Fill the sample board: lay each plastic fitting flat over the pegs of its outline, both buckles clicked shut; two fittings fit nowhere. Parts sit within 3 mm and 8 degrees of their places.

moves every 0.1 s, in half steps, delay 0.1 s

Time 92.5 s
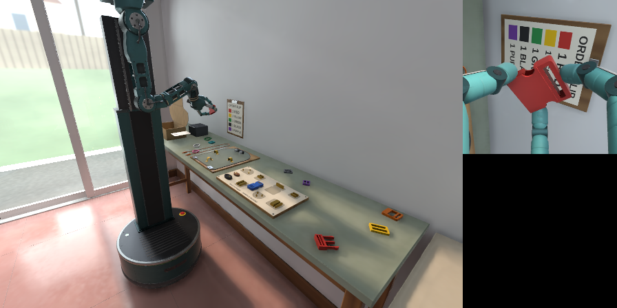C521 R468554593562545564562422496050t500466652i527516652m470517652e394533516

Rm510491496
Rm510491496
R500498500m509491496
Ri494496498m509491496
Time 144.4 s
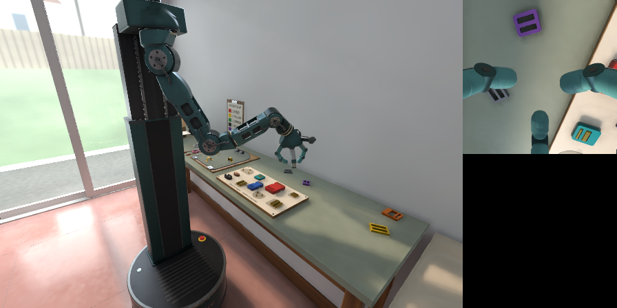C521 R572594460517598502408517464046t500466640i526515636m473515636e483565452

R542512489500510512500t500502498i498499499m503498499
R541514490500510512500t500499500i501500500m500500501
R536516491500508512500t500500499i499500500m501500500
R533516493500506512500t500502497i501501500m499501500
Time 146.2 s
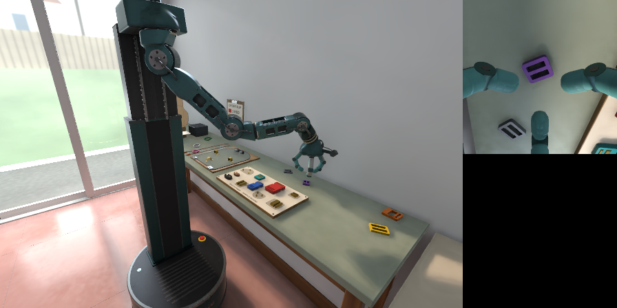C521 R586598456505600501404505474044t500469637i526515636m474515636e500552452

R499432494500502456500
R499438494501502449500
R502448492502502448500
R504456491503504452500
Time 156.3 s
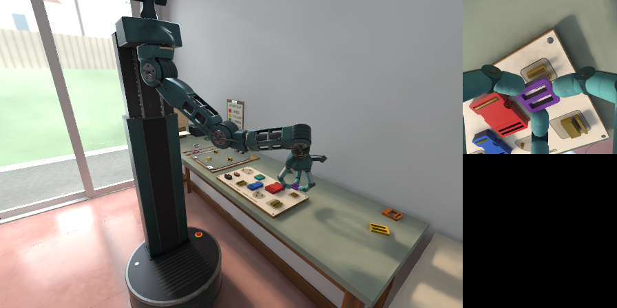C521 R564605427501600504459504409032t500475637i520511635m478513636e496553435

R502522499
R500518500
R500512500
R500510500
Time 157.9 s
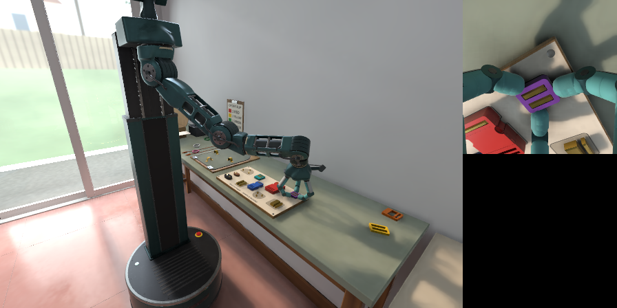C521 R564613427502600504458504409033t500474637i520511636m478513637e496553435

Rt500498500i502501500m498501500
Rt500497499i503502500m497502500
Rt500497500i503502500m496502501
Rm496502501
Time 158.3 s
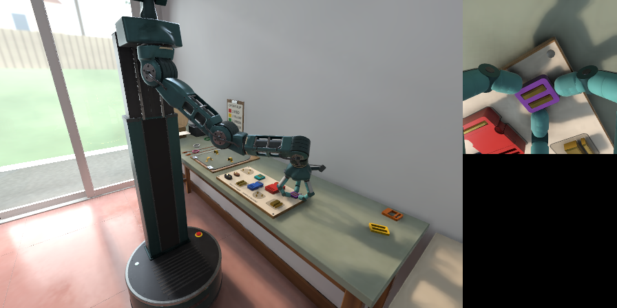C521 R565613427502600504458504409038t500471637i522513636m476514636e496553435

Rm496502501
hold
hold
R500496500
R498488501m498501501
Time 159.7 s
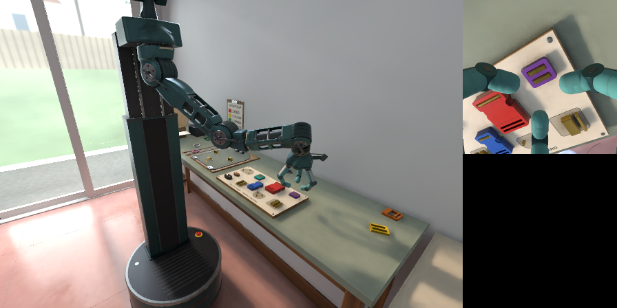C521 R564602427502600504458504409043t500471636i525515636m474515637e496553435

R501448502497502488500
R503434505492506474500t500497501
R505432509490512459500
R505440513490514450500
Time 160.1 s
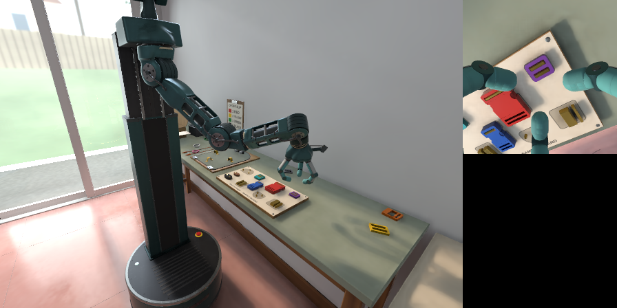C521 R566590428519598499455508411050t500467638i529517638m471517638e490559437

R506452515492516449500
R511464515495516452500
R513474515500518456500
R514484517503518466500
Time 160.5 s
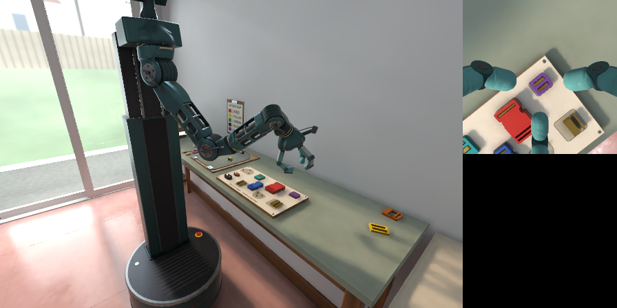C521 R568581431548587492451519415050t500467638i529517638m471517638e479571443

R514490517508516477500
R510496510505510488500
R504500502502504496500
hold
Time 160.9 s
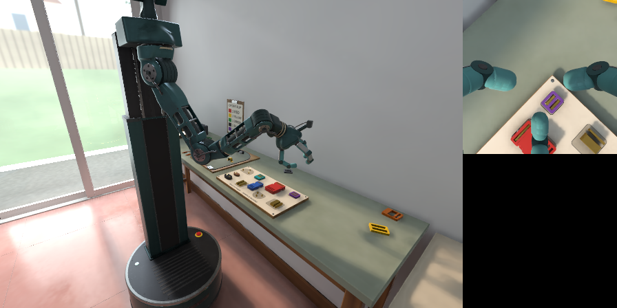C521 R571579433559580490446529421050t500467638i529517638m471517638e475574446

hold
R500500500 B503500500
B511500500
B523500500
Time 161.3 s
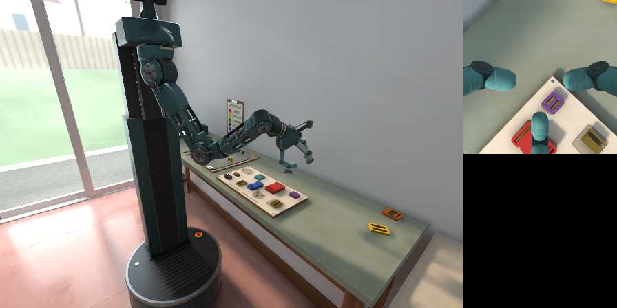C521 R571579433559580490446530421050t500467638i529517638m471517638e476573444

B536500501
B547500501
B556500501
B562500501
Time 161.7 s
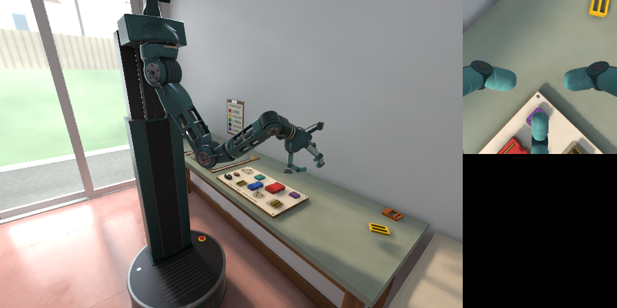C521 R581579420559580490446530421050t500467638i529517638m471517638e487573429

B565500501
B566500501
B565500501
B562500501
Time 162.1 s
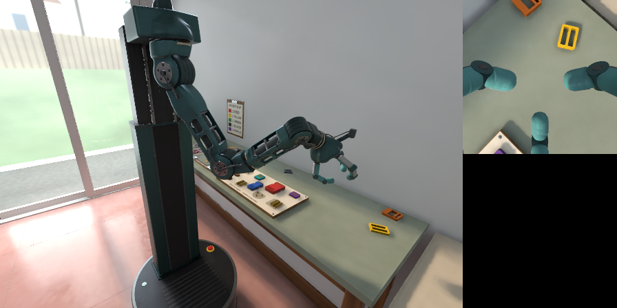C521 R597579398559580490446530421050t500467638i529517638m471517638e503573407

B556500501
B547500500
B537500500
B525500500
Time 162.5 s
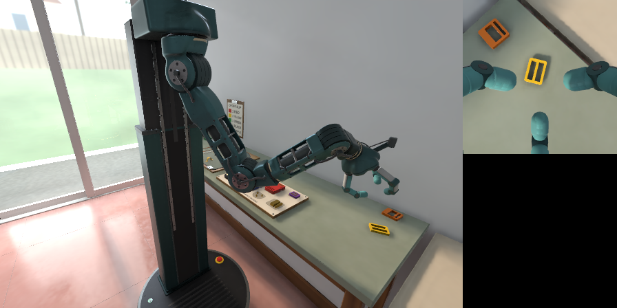C521 R612580378559580490446530421050t500467638i529517638m471517638e516573391

B512500500
hold
hold
R504502511506508506500 B500500500
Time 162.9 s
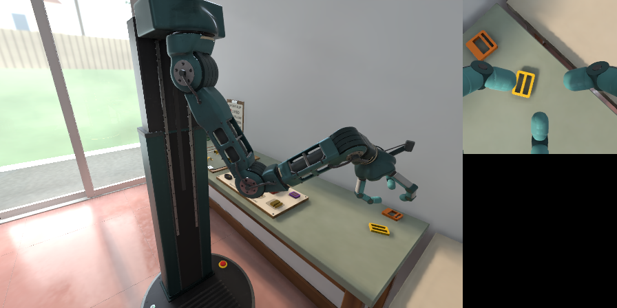C521 R614580377559580490447530421050t500467638i529517638m471517638e518573389

R514512517515514514500
R521522520519518528500
R521530520519518540500
R517534522516518548500
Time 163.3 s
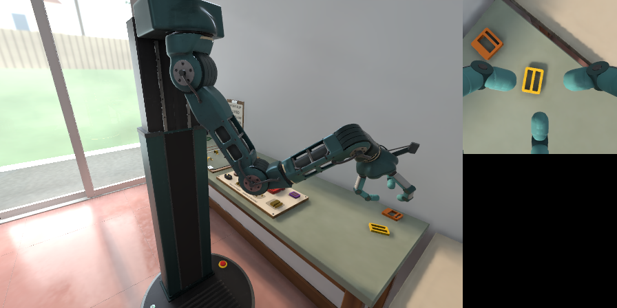C521 R616583380546589493435528430050t500467638i529517638m471517638e525569389

R514542520513516550500
R512556514510514550500
R510566510507510544500
R506564506504506530500
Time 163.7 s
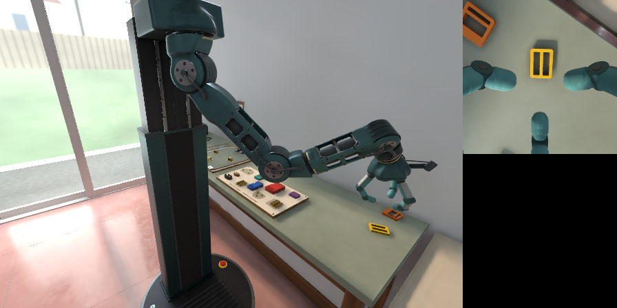C521 R618594384511599499421508440050t500467638i529517638m471517638e538557389

R500554504502504515500
R498532501500502504500
R498510501
hold
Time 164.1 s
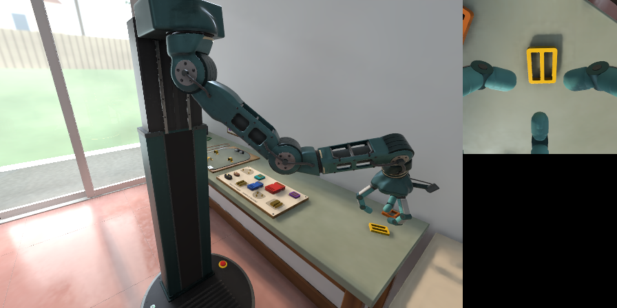C521 R618603385500600500419500442050t500467638i529517638m471517638e540555389

hold
R501516497500498500500
R501532495500496500500
R500540493
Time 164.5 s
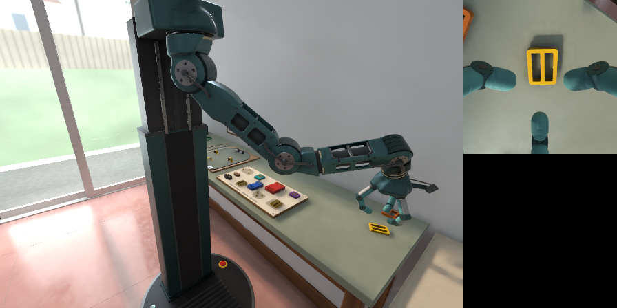C521 R618605385500600500419500441050t500467638i529517638m471517638e540555389

R500540496500498500500
R499538498
R500532500
R500524500
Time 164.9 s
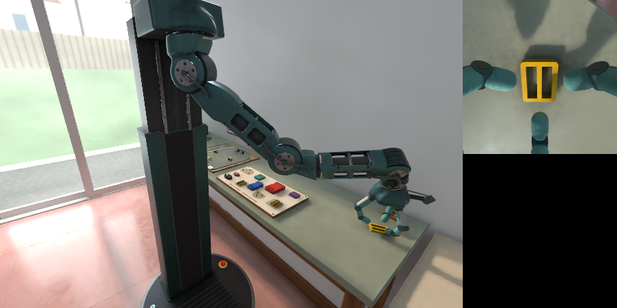C521 R618613384500600500420500440050t500467638i529517638m471517638e540555389

R500516500
R500508500
R500504500
hold
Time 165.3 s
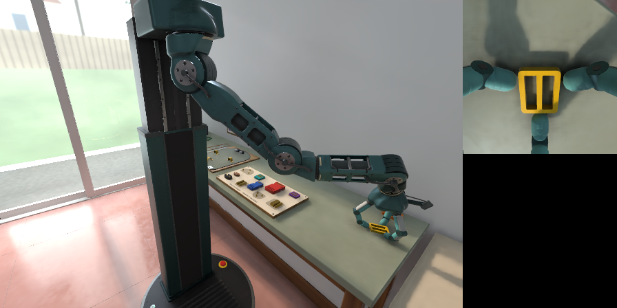C521 R618616384500600500420500440050t500467638i529517638m471517637e540555389

hold
Rt500505499i496497499m505497499
R500506500
hold
Rt500497501m501500500
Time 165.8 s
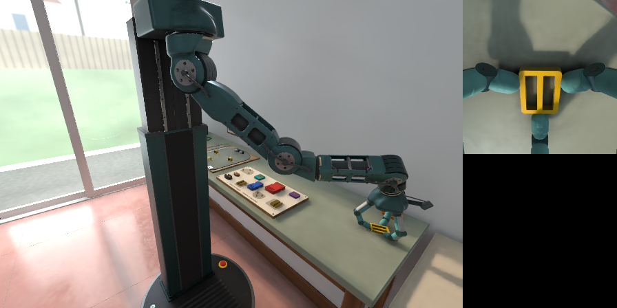C521 R618616384500600500420500440043t500471637i526515637m474515637e540555389

Rt500499500i497498498m503498498
hold
R498502501t500502499i496497499m504498499
R498492501
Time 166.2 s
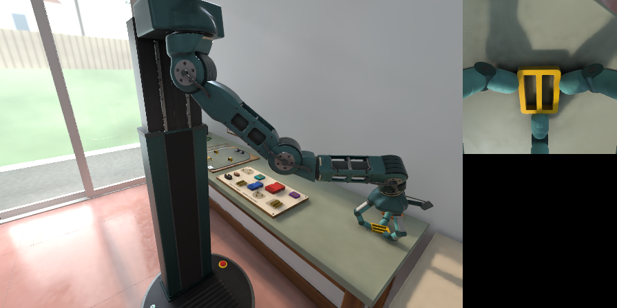C521 R618616384500600500420500440041t500470636i525514636m476514636e540555389

R500476500500498500500
R509444492498488492500
R517420486496476486500
R523420480494462478500
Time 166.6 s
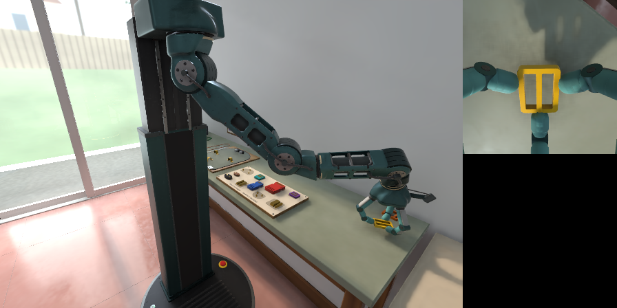C521 R620606382505600499426503433041t500470636i524514637m476514636e540555388

R528434472489452474500
R530450469485448474500
R530456469483446475500
R528464468480446477500t500503499i497497498m502498499
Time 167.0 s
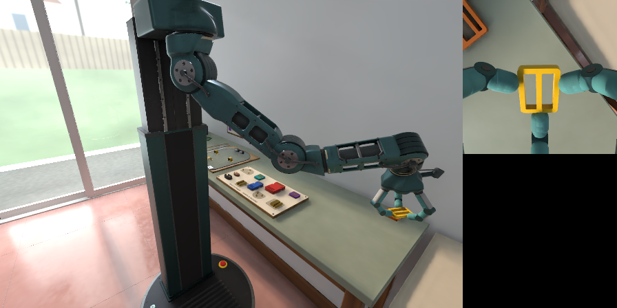C521 R627594376525597495456507411041t500470636i524514637m476514636e542550383

R525468467476448479500i497497498m502498499
R523474468473448481500i497497498m501498499
R520476467472448484500t500502499i497497498m501498499
R519478468469448486500i497497499m501498500
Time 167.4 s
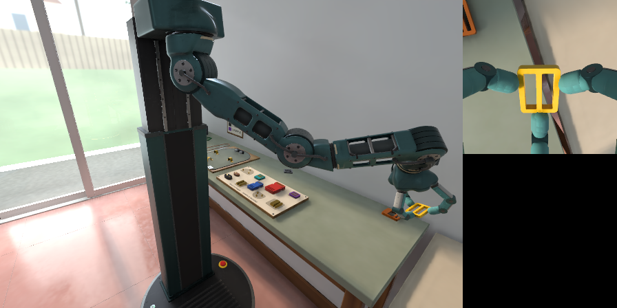C521 R633588369543590490497490401041t500470637i524514637m476514636e545544380

R518480467468448488500i497497499m501497500
R513482467465450492500i498497499m501497500
R511482466464450493500i498497498m502497499
R509484467462450494500i497497498m502497499
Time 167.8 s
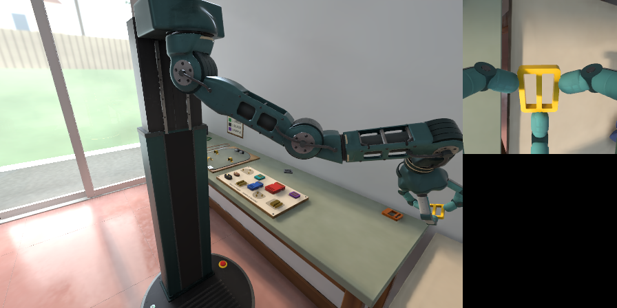C521 R635584362552584486527468409041t500470637i524514637m476514637e549537377

R507484468460452498500i497497498m501497499
R503488468460452502500i498497499m501497499
R501488469461452504500i498497499m501498499
R499490470462456506500i498497498m501498499
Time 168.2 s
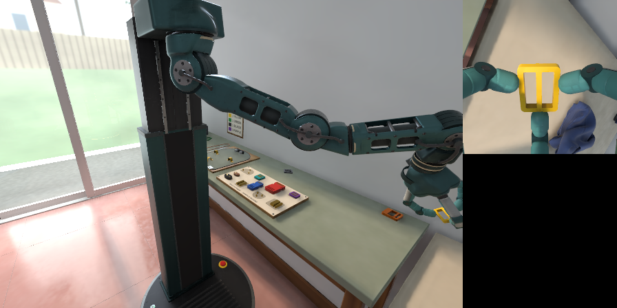C521 R636581355558580483555446436040t500470637i524514637m477513637e551531377

R497492474463458508500i497497498m501498499
R495494480470466508500i497497498m501498499
R495494484478474506500i497497498m500498499
R497498490488486503500i497497499m500498500
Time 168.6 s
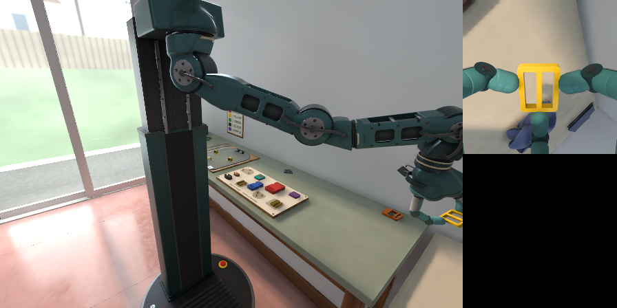C521 R636580351559578480571438466040t500470637i525514637m477513636e552529378

Ri497497499m500498500
R500500500498500501500i497497499m501498500
Ri497497498m501498499
Ri497497498m501498499
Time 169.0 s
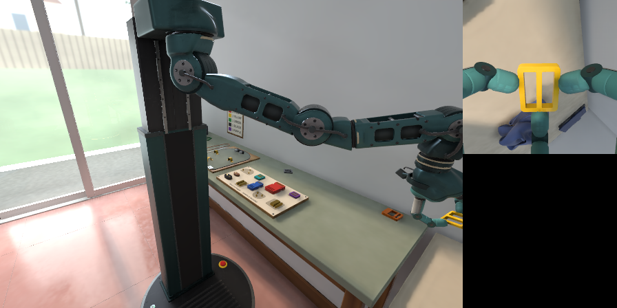C521 R636580350559578480572438469040t500470637i524514637m477513637e552529378

Ri497497498m501498499
Ri497497498m500498499 B496500500
Ri497497498m500498499 B490500500
Ri497497498m500498499 B481500500
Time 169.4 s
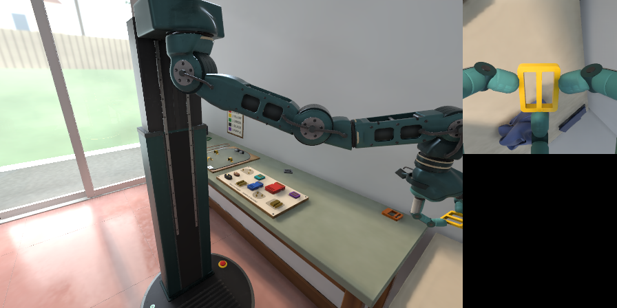C521 R634580352559578480572438468040t500470637i524514637m477513636e551529379

Ri497497498m500498500 B473500500
Ri497497498m500498500 B466500500
Ri497497498m501498500 B459500500
Ri497497498m501498499 B453500500
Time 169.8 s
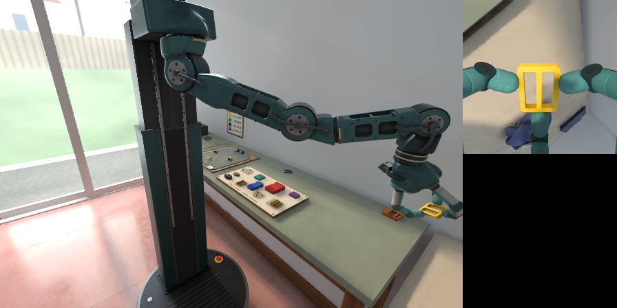C521 R627580362559578480572438469040t500470637i524514637m477514636e543529390

Ri497497498m501498499 B447500500
Ri497497498m501498499 B441500500
Ri497497498m500498500 B436500500
Ri497497498m500498500 B433500500
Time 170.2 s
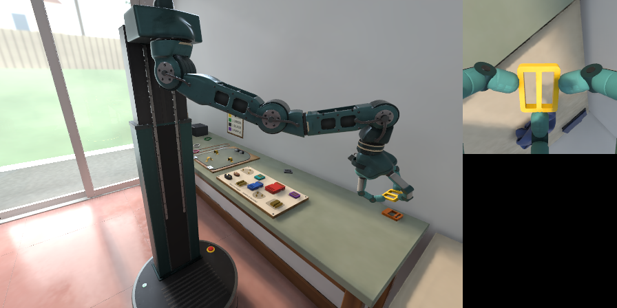C521 R612580382559578480572438469040t500470637i524514637m477513636e529529410

Ri497497498m500498500 B430500500
Ri497497498m501498499 B428500500
Ri497497498m501498499 B426500500
Ri497497498m501498499 B426500500
